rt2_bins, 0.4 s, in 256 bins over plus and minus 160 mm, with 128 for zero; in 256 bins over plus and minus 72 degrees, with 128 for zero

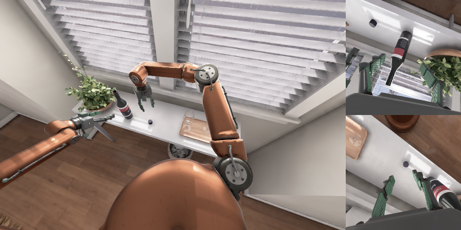R 638 -100 215, -1 0 -100, -8 100 0, 62. L 708 179 212, 53 -62 -59, 70 70 -11, 112. Camera 102 -31 863, 50 -25 -83, -45 -89 0

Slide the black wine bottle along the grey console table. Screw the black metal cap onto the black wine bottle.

0 129 137 73 128 128 129 141 138 114 115 124 116 124 48
